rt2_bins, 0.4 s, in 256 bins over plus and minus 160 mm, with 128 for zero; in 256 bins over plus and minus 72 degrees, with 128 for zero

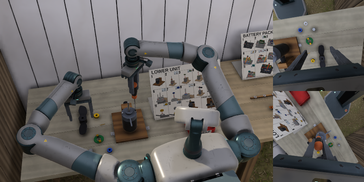R 563 92 1169, 0 0 -100, -67 75 0, 29. L 590 375 1027, 0 0 -100, 9 100 0, 99. Camera -557 356 2287, 69 -17 -70, -27 -96 -3

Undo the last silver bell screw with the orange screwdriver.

0 128 127 128 128 128 43 255 128 128 128 128 128 128 59
